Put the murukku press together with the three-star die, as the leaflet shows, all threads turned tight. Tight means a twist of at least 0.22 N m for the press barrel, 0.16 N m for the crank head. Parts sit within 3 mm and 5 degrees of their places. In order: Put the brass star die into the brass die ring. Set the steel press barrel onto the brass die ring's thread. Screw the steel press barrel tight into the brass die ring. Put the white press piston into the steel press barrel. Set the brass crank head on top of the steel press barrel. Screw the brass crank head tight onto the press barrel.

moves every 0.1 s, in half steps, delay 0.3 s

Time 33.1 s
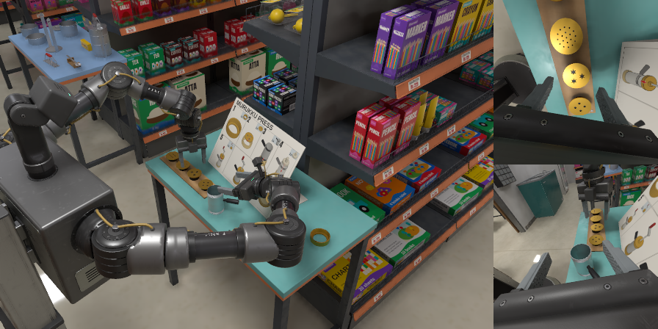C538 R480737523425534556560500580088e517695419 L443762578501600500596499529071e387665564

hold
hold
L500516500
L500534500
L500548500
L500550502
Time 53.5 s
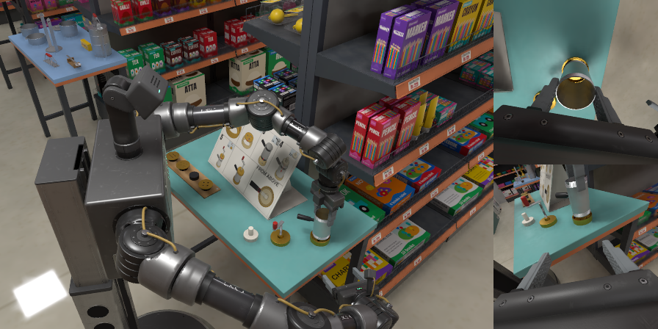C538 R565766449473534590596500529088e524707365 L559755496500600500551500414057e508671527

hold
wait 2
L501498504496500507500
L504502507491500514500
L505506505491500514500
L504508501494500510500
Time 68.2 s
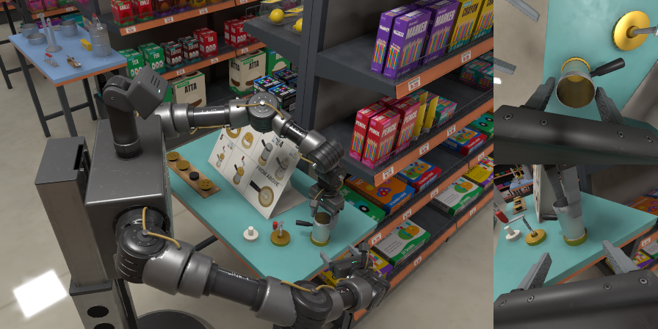C538 R567766472473534590596500529088e528710381 L559759497500600500421500561069e508672528

L500500500500380500500e500498498
L500498500500380500500e500500500
L500498500498380500500e500498500
L498500500498378500500e500498500
L498500500500378500500e500502500
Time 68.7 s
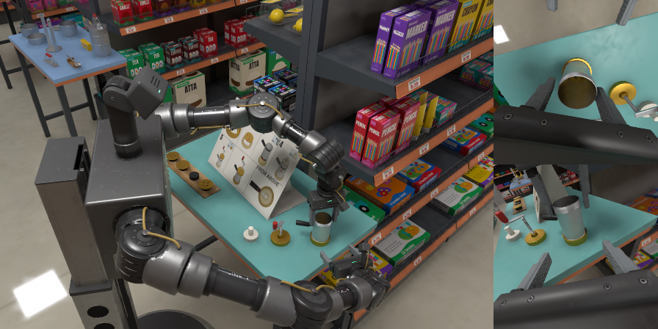C538 R567766472473534590596500529088e528710381 L559759497501600500410501457069e508673528

L500500500500380500500e500502500
L500500500498378500500
L500500500498378500500
L500500502500388500500
L498500500500430502500e501510496
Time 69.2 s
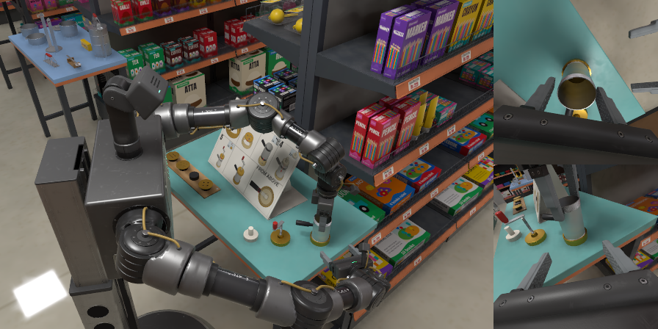C538 R567766472473534590596500529088e528710381 L559759496501600500499500400069e509674529

L498500499500474500500
L500500498500496500500
hold
hold
hold
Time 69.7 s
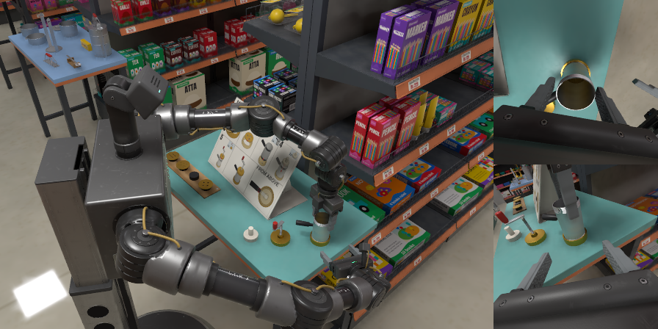C538 R567766472473534590596500529088e528710381 L559759496500600500551500414069e509677529

hold
L498498500500500500477
hold
hold
L500500500
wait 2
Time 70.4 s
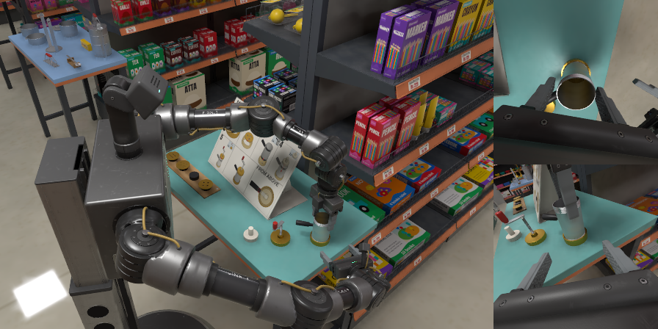C538 R567766472473534590596500529088e528710381 L559759497500600500551500414062e509677529

L500502500500508500500
L500504500500524500500
L500506500500552498500
L500506500500586498500
L500506502500610500500e498480500
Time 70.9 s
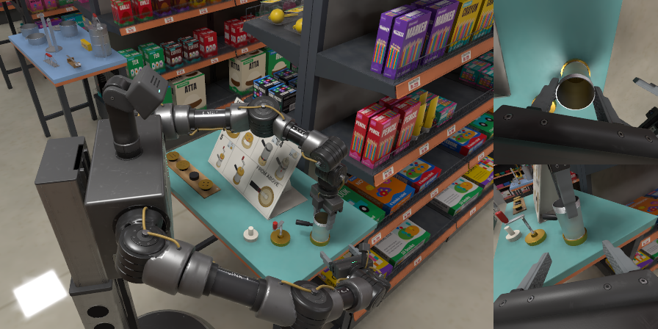C538 R567766472473534590596500529088e528710381 L559759496500600500544500410058e509676528

L500506502500618500500
L500506502500620500500
L501506504500620500500e496474493
L501506504500620498500
L501506504501620498500
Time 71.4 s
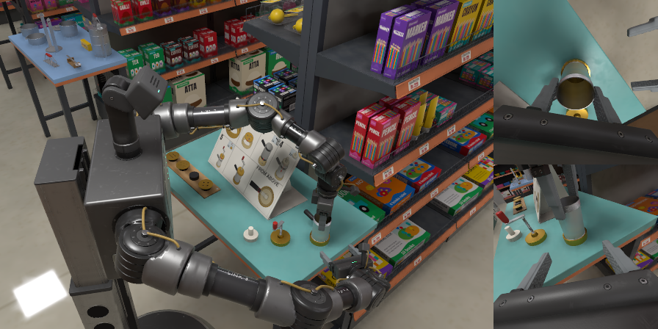C538 R566766472473534590596500529088e528710381 L559759496500600499464499407058e508672528

L503506503501620498500e499494496
L503506503502620500500e501504496
L503506503500620498500e501502504
L500506502500620498500e501502504
L502506501500618498500e501506504
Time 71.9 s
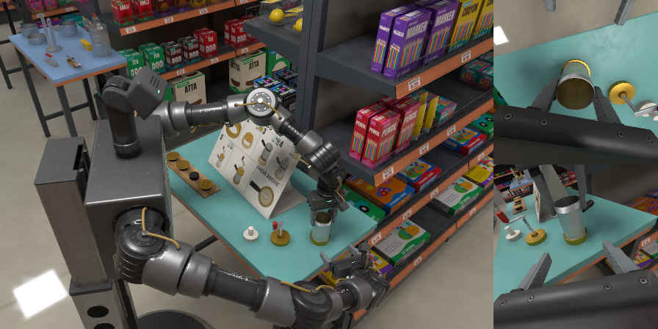C538 R567765472473534590596500529088e528710381 L559759496500600500400500499058e508667526

L502506501500620498500e501504498
L502506500500618498500e500502502
L502506500500620498500e500502502
L502506500500620498500e500502502
L502506500500618498500e500500502
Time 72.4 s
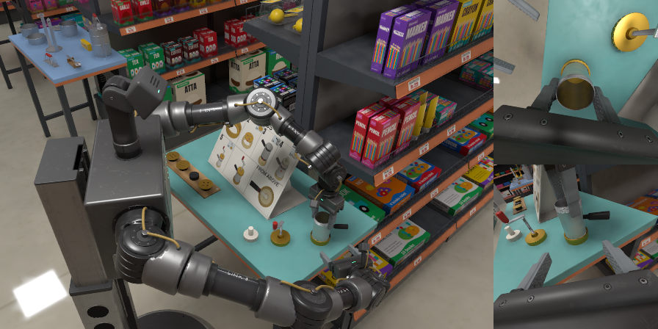C538 R566765472473534590596500529088e528710381 L559759497500600500443500582058e508667526

L502506500500618498500e502504500
L501506498500618500500e500504502
L501506498500618500500e500506502
L500506498500618500500e500506502
L500506498500620500500e500504502
